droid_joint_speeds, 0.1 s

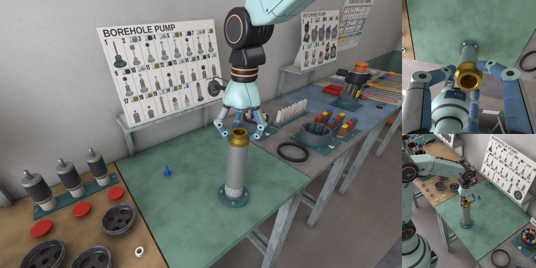R joints 3 3 115 0 54 104, 385 -18 1047, 0 0 -100, -29 -96 0, 55, tips 0 -35 146, 33 5 145, -23 30 145. Torso joints 269. Base. Camera 75 308 1336, 70 -46 -55, -57 -82 -3

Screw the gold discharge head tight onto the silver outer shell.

[-0.05, -0.12, -0.32, -0.01, 0.43, -0.05, 0.51, 0.000, -0.020, -0.001, 0.014, 0.059, 0.005, -0.043, -0.032, 0.005, 0.000, 0.000, 0.000, 0.00]
